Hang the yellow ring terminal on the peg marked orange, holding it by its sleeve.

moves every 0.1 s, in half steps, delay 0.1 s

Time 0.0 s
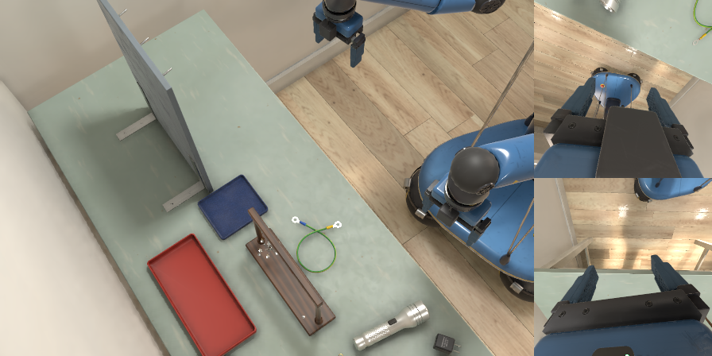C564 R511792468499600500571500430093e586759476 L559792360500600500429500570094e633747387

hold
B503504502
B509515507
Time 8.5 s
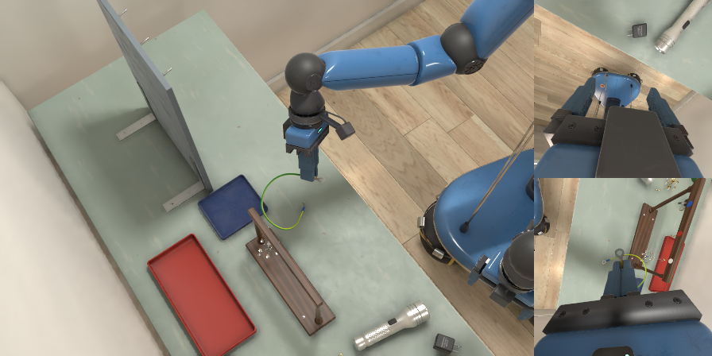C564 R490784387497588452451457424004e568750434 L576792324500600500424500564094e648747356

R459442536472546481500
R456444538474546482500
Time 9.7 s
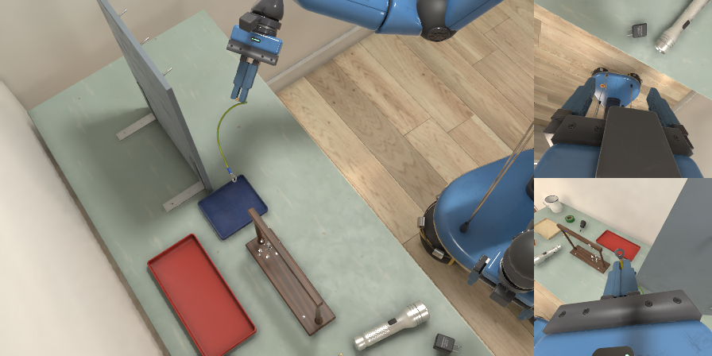C564 R457752415460553425409482536004e557744450 L576792324500600500424500564094e648747356

R453472536470544479500
R453472534470544479500
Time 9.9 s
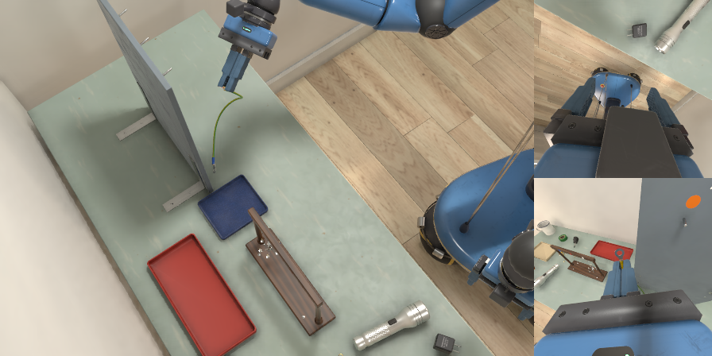C564 R451748420449547428418497556004e556743451 L576792324500600500424500564094e648747356

R455476528470544479500
R460480522470544481500
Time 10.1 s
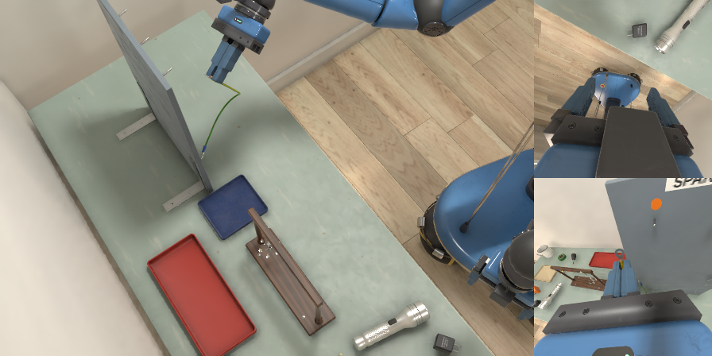C564 R447746422443544431425508566004e556743452 L576792324500600500424500564094e648747356

R465486515470544481500
R471490507472540481500
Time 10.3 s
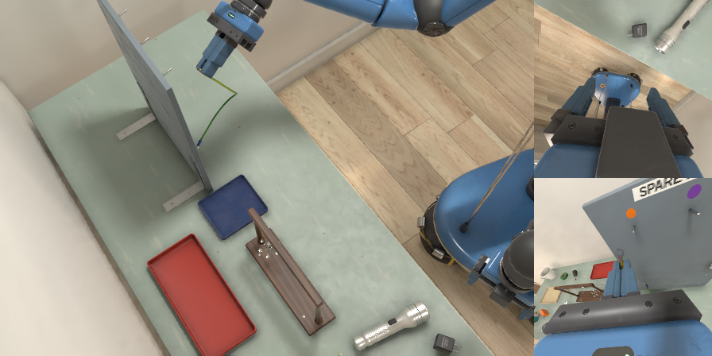C564 R441743425433540437442525578004e556743451 L576792324500600500424500564094e648747356

R480494500477530486500
R490498499485520493500
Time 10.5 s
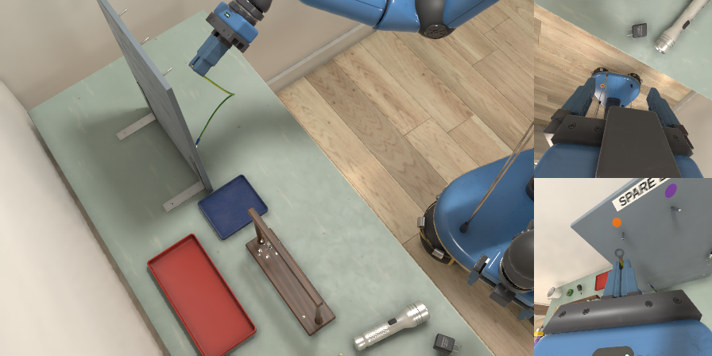C564 R439743425428539442454535581004e557744450 L576792324500600500424500564094e648747356

R496500500492510495500
hold
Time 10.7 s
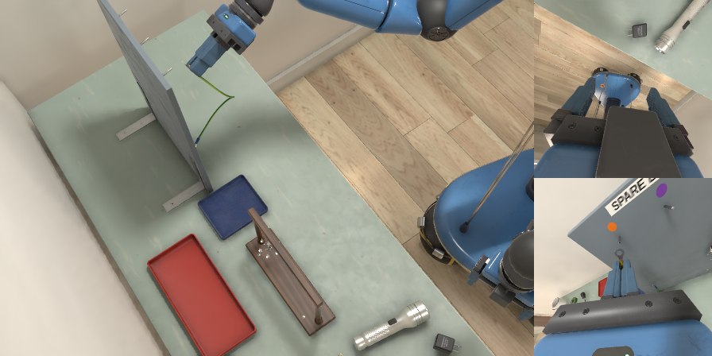C564 R438743425426538444458539582004e557744450 L576792324500600500424500564094e648747356

R498498500
hold
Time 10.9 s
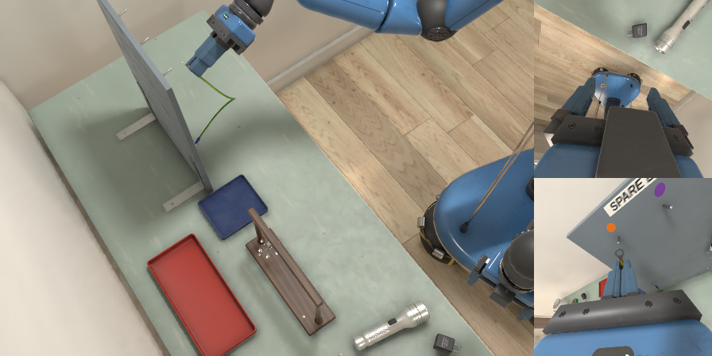C564 R438743425427538444458539582004e557744450 L576792324500600500424500564094e648747356

hold
hold
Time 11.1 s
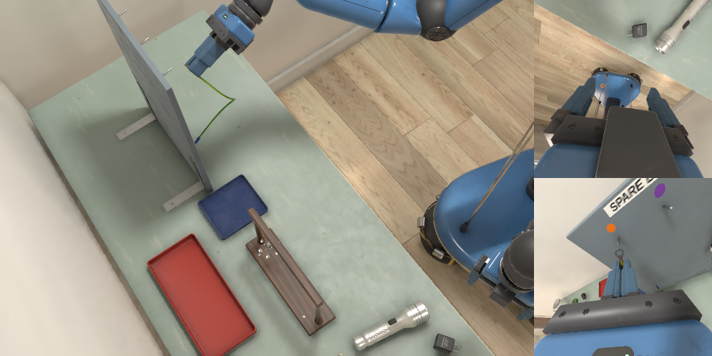C564 R438743425427538444458539582004e557744450 L576792324500600500424500564094e648747356

hold
hold
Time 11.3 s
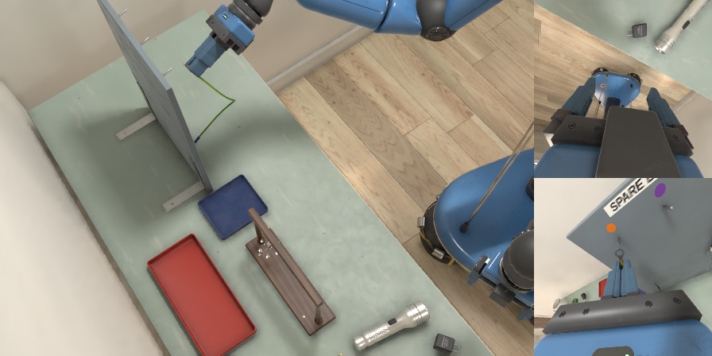C564 R438743425427538444458539582004e557744450 L576792324500600500424500564094e648747356

hold
hold
